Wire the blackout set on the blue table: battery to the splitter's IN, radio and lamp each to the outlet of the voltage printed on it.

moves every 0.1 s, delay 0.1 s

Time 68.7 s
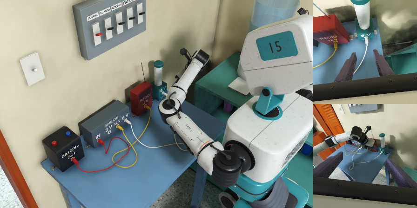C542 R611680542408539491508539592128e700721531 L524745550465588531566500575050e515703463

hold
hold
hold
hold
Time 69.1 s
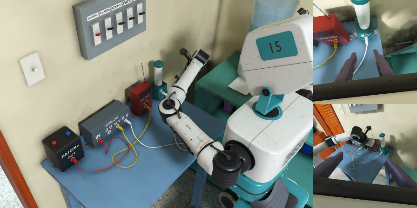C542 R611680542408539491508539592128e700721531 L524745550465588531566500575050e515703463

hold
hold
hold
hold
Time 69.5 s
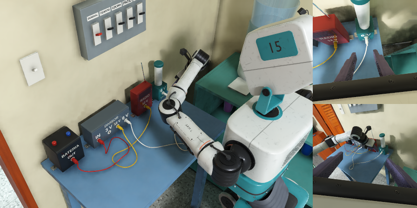C542 R611680542408539491508539592128e700721531 L524745550465588531566500575050e515703463

done
